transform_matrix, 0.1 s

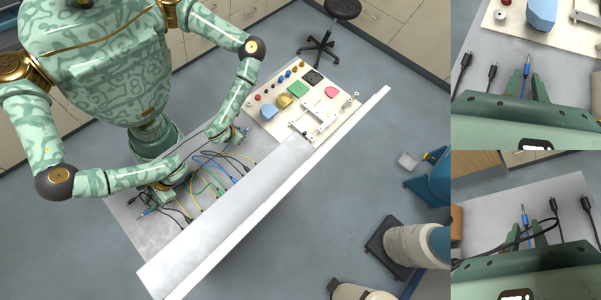R 446 -210 37, 0 -66 -75, -100 -1 0, 25. L 437 256 37, -1 66 -75, 100 2 0, 25. Base. Camera 718 -127 855, -29 31 -91, 67 75 4
right matrix: 0.006 -1.000 0.004 0.446 -0.748 -0.007 -0.663 -0.210 0.663 0.001 -0.748 0.037; gripper: 0.025
left matrix: -0.017 1.000 -0.011 0.437 0.748 0.020 0.664 0.256 0.664 0.004 -0.748 0.037; gripper: 0.025
base: 0.000 0.000 0.000

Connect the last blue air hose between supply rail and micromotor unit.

right matrix: 0.008 -1.000 0.013 0.448 -0.694 -0.015 -0.720 -0.227 0.720 -0.003 -0.694 0.025
left matrix: -0.014 1.000 -0.013 0.438 0.701 0.019 0.713 0.272 0.714 0.001 -0.701 0.025
